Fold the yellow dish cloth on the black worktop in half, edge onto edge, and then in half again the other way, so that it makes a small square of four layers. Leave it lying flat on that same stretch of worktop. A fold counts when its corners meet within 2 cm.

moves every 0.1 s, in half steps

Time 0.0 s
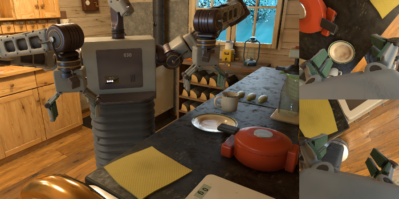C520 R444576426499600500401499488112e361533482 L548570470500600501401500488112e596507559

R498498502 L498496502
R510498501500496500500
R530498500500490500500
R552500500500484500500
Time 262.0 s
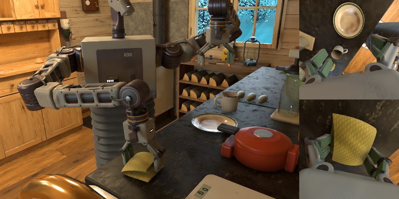C520 R493617426507600496412508546099e397569470 L568558515500600501401500488112e604532603

R500500502500500500505
hold
R500500502500500498504
hold
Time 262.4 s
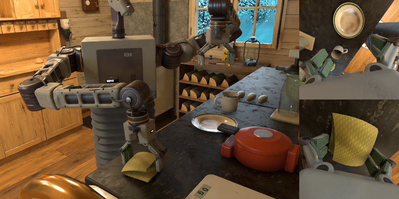C520 R493618426508600496412509546108e397570471 L568558515500600501401500488112e604532603

R498498500498500498500
R498496500
R498494502498500498504
R498486504498500496500
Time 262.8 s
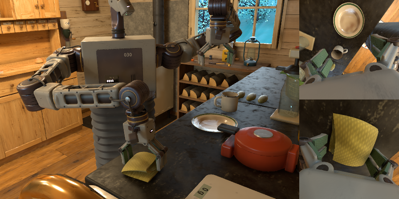C520 R493617426509599495412511546112e396570471 L568558515500600501401500488112e604532603

R498478504
R499468508500500502500
R503462514502500506500
R505460518505500508500
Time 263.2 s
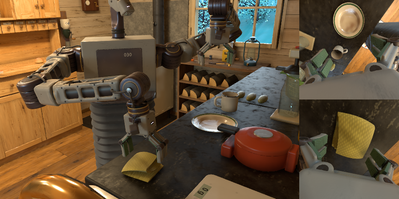C520 R494611428507600496412508546112e397568470 L568558515500600501401500488112e604532603

R503460520505500510500
R499464518503500508500
R495470516504500504500
R495482510502500502500
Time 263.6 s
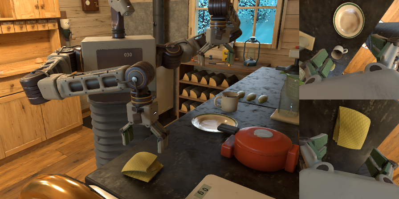C520 R494604431502600499412502547112e400564470 L568558515500600501401500488112e604532603

hold
hold
R498498502
R498492504
R494468506
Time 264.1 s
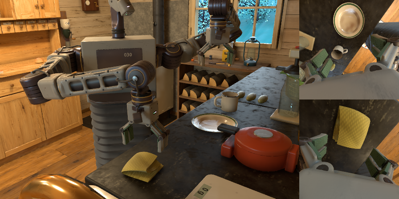C520 R494604431502600499412502547112e401563470 L568558515500600501401500488112e604532603

R487440509e498468498
R479422517
R468414524e476452500
R452418533e456440503
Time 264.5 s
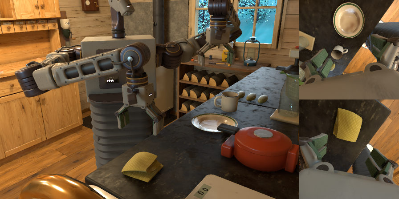C520 R490589434502600499412503547112e397555470 L568558515500600501401500488112e604532603

R439424538e441436508
R429436545e429438515
R426448549e424446521
R431460545
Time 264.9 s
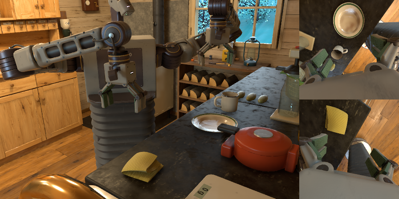C520 R476575443502600498412503547112e381542473 L568558515500600501401500488112e604532603

R441470538
R466486522 L498498502
hold
hold
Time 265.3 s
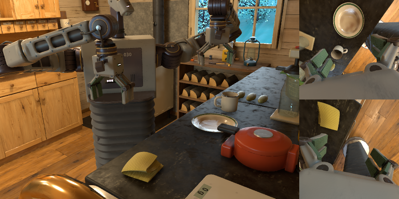C520 R468571448502600498412503547112e373541475 L568558515500600501401500488112e604532603

hold
hold
hold
hold
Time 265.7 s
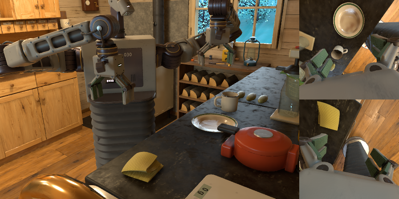C520 R468571448502600499412502547112e373541475 L568558515500600501401500488112e604532603

hold
hold
hold
R496496502
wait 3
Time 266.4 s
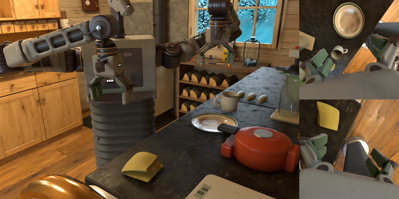C520 R468571448502600499412502547112e373541475 L568558515500600501401500488112e604532603

hold
hold
hold
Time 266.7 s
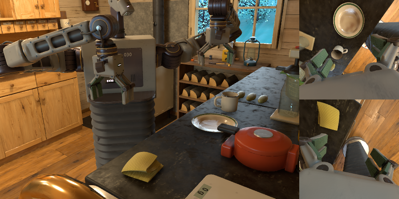C520 R468571448502600499412502547112e373541475 L568558515500600501401500488112e604532603

hold
hold
hold
R498498502
done
